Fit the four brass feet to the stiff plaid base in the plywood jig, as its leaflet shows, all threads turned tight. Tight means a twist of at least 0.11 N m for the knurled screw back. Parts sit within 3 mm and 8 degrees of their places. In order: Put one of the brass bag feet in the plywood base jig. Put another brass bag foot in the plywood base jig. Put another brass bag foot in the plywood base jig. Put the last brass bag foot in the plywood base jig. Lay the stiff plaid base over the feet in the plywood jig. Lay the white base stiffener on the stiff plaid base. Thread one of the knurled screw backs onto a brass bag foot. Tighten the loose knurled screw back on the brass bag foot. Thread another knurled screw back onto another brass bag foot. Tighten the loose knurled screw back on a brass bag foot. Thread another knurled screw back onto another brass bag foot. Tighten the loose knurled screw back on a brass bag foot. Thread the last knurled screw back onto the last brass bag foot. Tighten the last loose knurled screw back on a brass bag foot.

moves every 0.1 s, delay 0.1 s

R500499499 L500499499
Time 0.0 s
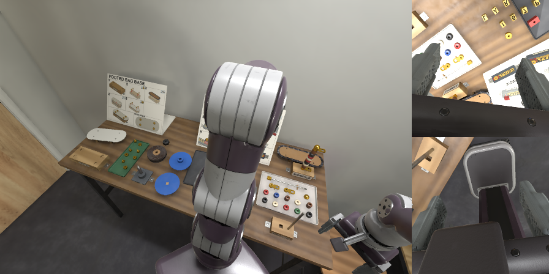C546 R587641282500600500542500409094e561542232 L534625354499600499458500591094e510534299 E565546

R500497499 L500496499
R500490499e500491500 L500490498e500491499
R499482498e500482500 L500482498e500482500
R499476498e499477499 L499475498e500477499
R499474498e499477498 L499473498e499478498
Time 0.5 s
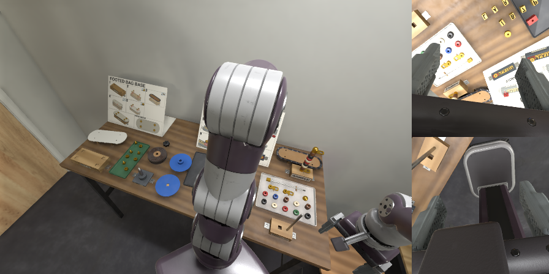C546 R587640282500600500542500409094e561542232 L534624354499600499458501591094e510534298 E565546

R500475499e499477499 L500475498e499478499
R500476499e500478500 L500476499e500478500
R500479499e500478501 L500478499e500478501
R500484499e501480503 L500484499e501480503
R500492498e501488502 L500492499e501488502
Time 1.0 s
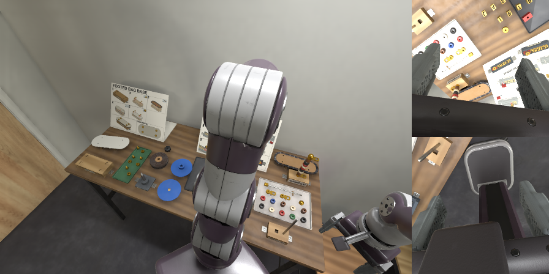C546 R587640282500600500542500409094e561542232 L534624354499600499458501591094e510534298 E565546

hold
hold
hold
hold
hold
B501503504
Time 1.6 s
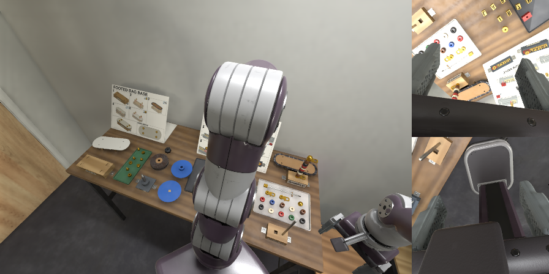C546 R587641282500600500542500409094e561542232 L534625354499600499458501591094e510534299 E565546

B503508513
B506514524
B508520533
L499501503 B510526542
B512532551
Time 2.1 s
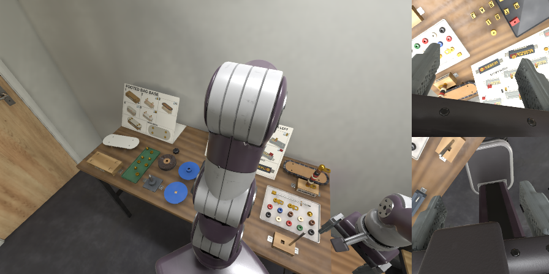C546 R587641282500600501542501409094e561542233 L534625354499600499458500591094e510534300 E565546

B514537559
B515541566
B516544572
B516546575
R498499500 B517549578
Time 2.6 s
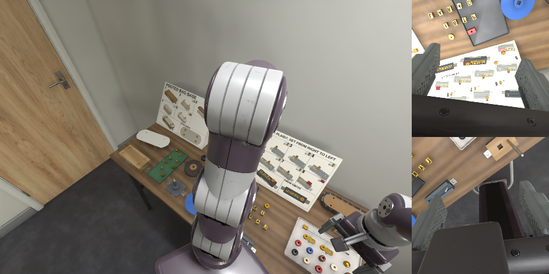C546 R587641282500600500542500409094e561542232 L533625354499600499458501591094e509534299 E565546

B518550581
B518550581
B517550580
B517549577
B516546574
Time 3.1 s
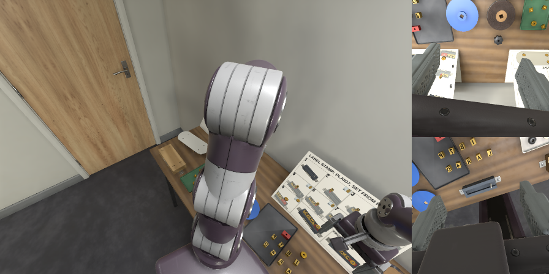C546 R587641281500600500542500409094e561542232 L533625354499600499458501591094e509534298 E565546

B515543570
B514539564
B513534556
B511530548
B509524539
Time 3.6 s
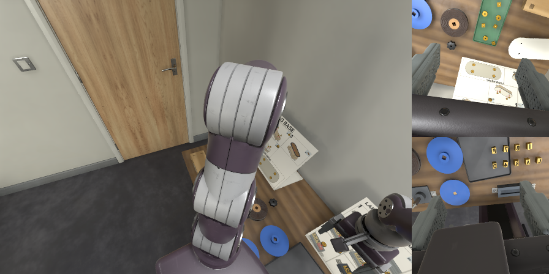C546 R587641281500600500542500409094e561542231 L534625353499600499458501591094e510534297 E565546

B507518530
B505512520
B503506510
hold
hold
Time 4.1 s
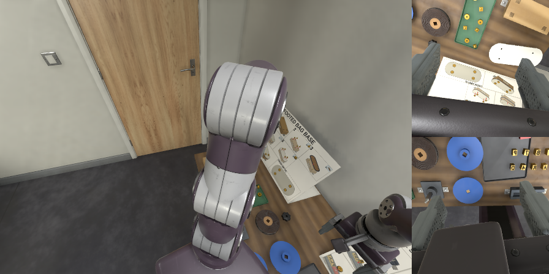C546 R588641281500600500542500409094e561542231 L534625353499600499458501591094e510534297 E565546

hold
hold
hold
hold
hold
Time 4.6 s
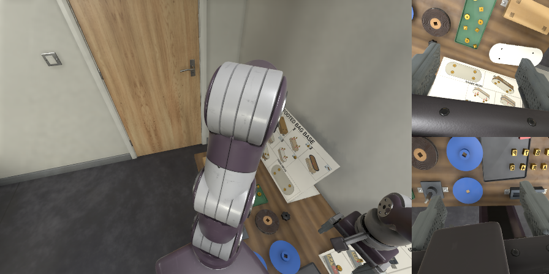C546 R587641282500600500542500409094e561542232 L534625354499600499458501591094e510534298 E565546

hold
L499504498499494500460
L499510499498487500460
L499515500497481499460
L498518500497476499467
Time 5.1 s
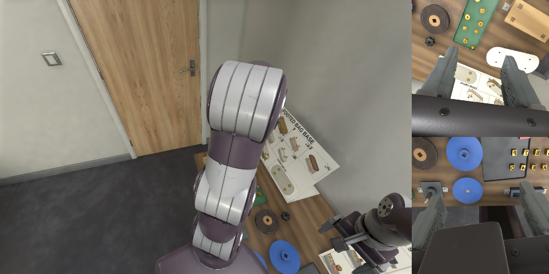C546 R587641282500600500542500409094e561542232 L534629354500600496443503582043e511535302 E565546

L497520500497475500500
L498520499497475500500
L498520499497474499500
L497520499497474499500
L497520498498475500500
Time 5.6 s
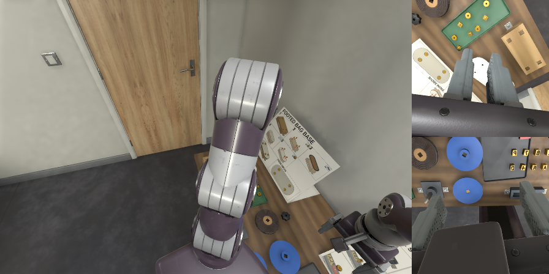C546 R587641282500600500542500409094e561542232 L532641355504599491411508545021e513538311 E565546

L497519498498475500500
L497519498497475500500
L498519499497475500500
L498520499498475500500
L497520498499475499500
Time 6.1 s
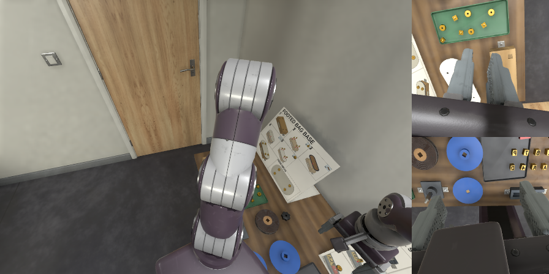C546 R587641282500600500542500409094e561542232 L531652355508599488400508499021e514542319 E565546

L497519497498475499500
L497519497498475500500
L497520498498475500500
L497520498498475499500
L497519497498475499500
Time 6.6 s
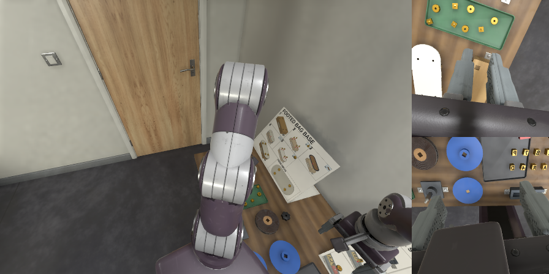C546 R587641282500600500542500409094e561542232 L530664354514598489412508453021e514547327 E565546

L497519497498475500500
L497520497498475500500
L497520497498474499500
L497519497499474499500
L498519496499475500500
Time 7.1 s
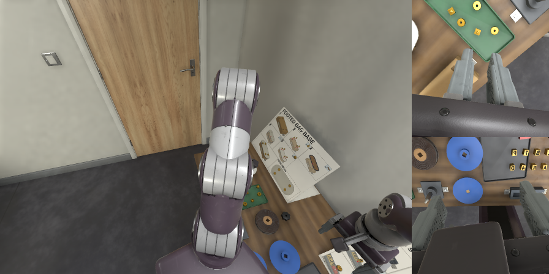C546 R587641282500600500542500409094e561542232 L529675353520598493445505417021e513553334 E565546

L498520496498475499500
L498520496498475499500
L498519496499475499500
L499519496500475499500
L499519496500475499500
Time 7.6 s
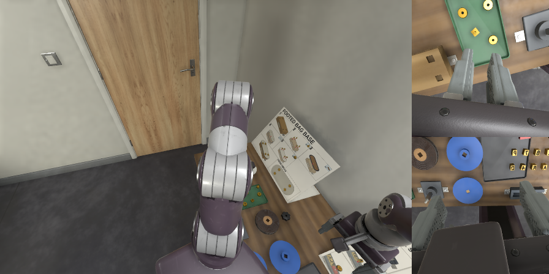C546 R588641281500600500542500409094e561542232 L528687352523597500489502401021e512563336 E565546

L499519496499474498500
L499519497499474498500
L499519497500475498500
L500519497501475498500
Re500500501 L501519497501475498500e501521485
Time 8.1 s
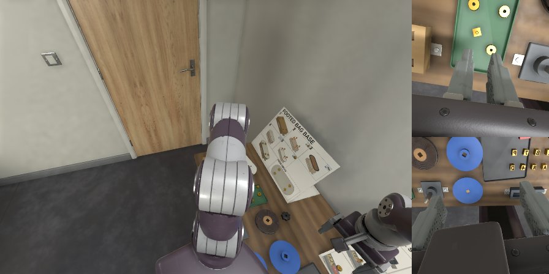C546 R588641282500600500542500409094e561542232 L528698351524597510536500407021e511575330 E565546

Re500499500 L501518496501475498500e502520486
Re500499500 L500517497502476497500e502519487
L500513498502482498500e502515491
Re499502499 L500508498501488499500e502510495
L501503499501494499500e502505497
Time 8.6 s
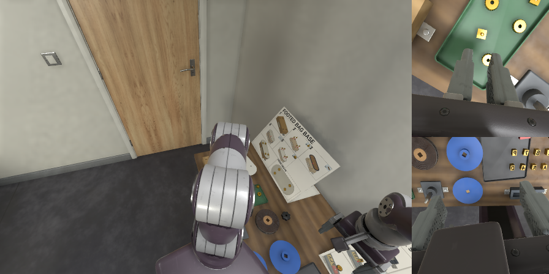C546 R587640282500600500542500409094e561542232 L528706350522596520568500427021e513583326 E565546

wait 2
L500499499500500500500
hold
L500500499
L504506502
Re500499500 L508513505e508513511
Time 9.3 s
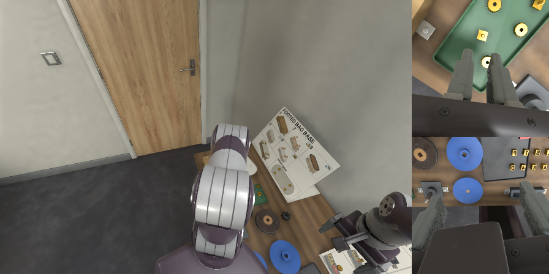C546 R587640282500600500542500409094e561542232 L529707350522595521569500428021e513584326 E565546

Re500498500 L509519507e510519515
Re500498501 L508522506e509521514
L505517503e506517510
L501508500e503509506
L499502498
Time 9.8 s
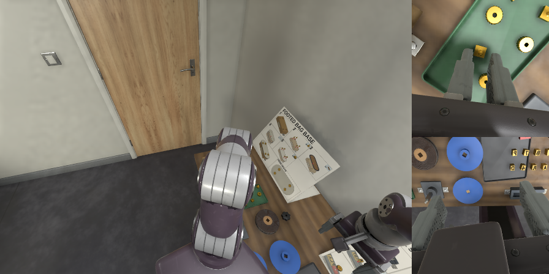C546 R587640281500600500542500409094e561542231 L532717353522596520569500428021e517593332 E565546

hold
hold
hold
hold
hold
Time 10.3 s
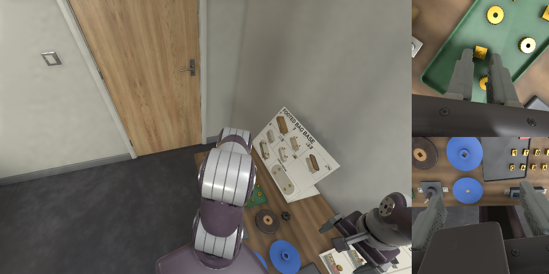C546 R587640282500600500542500409094e561542232 L532717353522595521569500428021e517593333 E565546

hold
L500498498
hold
hold
hold
L500499499500500500479
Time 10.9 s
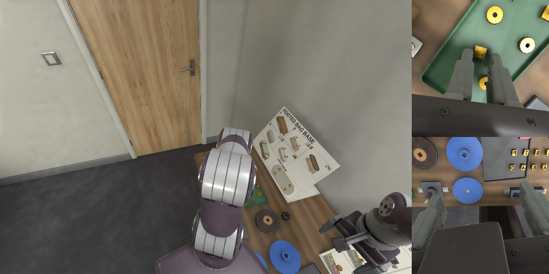C546 R587640282500600500542500409094e561542232 L532717353522595521569500428021e517593333 E565546

hold
hold
hold
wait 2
L499493499
L499483499500502500500
